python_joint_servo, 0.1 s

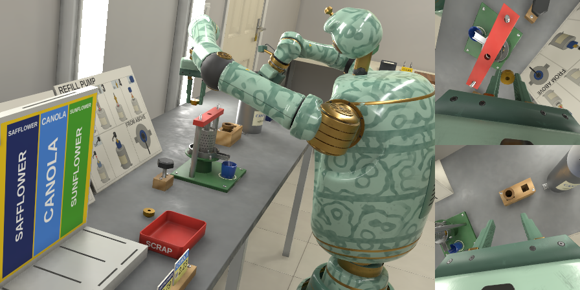R joints 124 65 -93 124 -130 103 29, 514 -288 213, 42 -2 -91, -5 -100 0, 56. L joints 116 6 -85 62 -126 127 131, 587 24 223, -1 1 -100, 88 47 -1, 27. Torso joints 210. Base. Camera -173 1468 639, 40 -86 -32, -88 -46 15
right.servo_j([2.162, 1.142, -1.632, 2.162, -2.261, 1.802, 0.510])
right.gripper.move(0.056)
left.servo_j([2.028, 0.106, -1.490, 1.090, -2.208, 2.211, 2.283])
left.gripper.move(0.027)
torso.move(0.210)
base.move(0.000, 0.000, 0.000)

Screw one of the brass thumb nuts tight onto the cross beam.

left.servo_j([2.050, -0.034, -1.474, 0.963, -2.213, 2.223, 2.371])
left.gripper.move(0.017)
